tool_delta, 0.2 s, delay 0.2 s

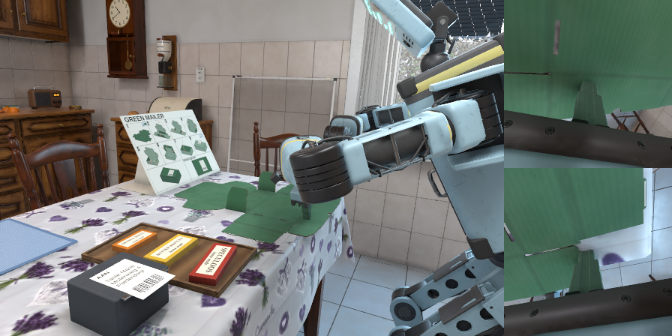R 302 382 1228, 0 100 1, 44 -1 90, 0. L 176 377 980, 16 94 32, 43 -35 83, 0. Base. Camera 394, 1 24 97, 100 -3 0

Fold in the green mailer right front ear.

R501494483516500500500 L500497507500499500501 B500500500
